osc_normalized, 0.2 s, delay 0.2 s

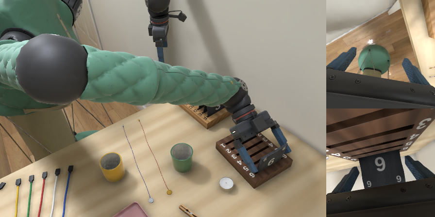R 884 -440 61, 48 -67 -57, 81 58 0, 110. L 542 21 129, 0 0 -100, 0 -100 0, 110. Camera 708 -929 684, -15 73 -66, 99 12 -10

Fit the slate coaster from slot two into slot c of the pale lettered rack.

[0.001, 0.001, 0.002, 0.167, 0.125, -0.001, -1.00, 0.000, -0.001, 0.000, 0.000, 0.000, 0.000, -1.00]
